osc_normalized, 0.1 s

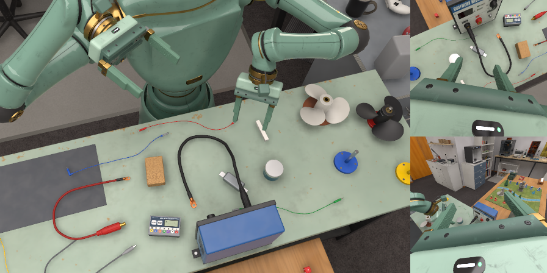R 391 -205 517, 87 45 -22, 49 -85 21, 110. L 449 22 245, 41 -32 -86, -71 -70 -8, 70. Camera 809 -335 1129, -37 23 -90, 44 90 5

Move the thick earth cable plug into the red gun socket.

[0.000, 0.000, 0.000, 0.000, 0.000, 0.000, -1.00, 0.067, -0.041, -0.049, -0.002, 0.022, 0.109, -0.17]
